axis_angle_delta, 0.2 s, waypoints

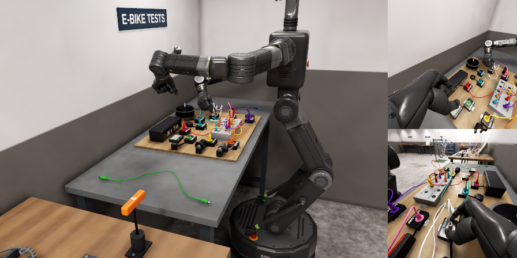R 413 -110 882, -58 2 -82, 1 100 2, 10, tips 15 29 124, 15 65 125, 7 43 68, -10 41 61, -21 39 55. L 436 397 1113, -29 -50 -82, -86 51 0, 11, tips 15 -29 125, 15 -66 126, 6 -43 74, -10 -40 66, -22 -39 59. Base. Camera -114 1562 1421, 34 -87 -35, -93 -36 -2

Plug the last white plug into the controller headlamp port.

right position: 0.0 0.0 0.0; gripper: 1.1; thumb: 0.0 -0.1 0.0; index: -0.1 0.0 0.0; middle: -0.1 0.0 0.2; ring: 0.0 -0.1 0.4; little: 0.0 0.0 0.3
left position: 0.0 0.0 0.0; gripper: 1.1; thumb: 0.0 0.1 0.0; index: 0.0 0.0 0.0; middle: 0.0 0.0 0.0; ring: 0.0 0.0 0.0; little: 0.0 0.0 0.0
base: 0.0 0.0 0.0
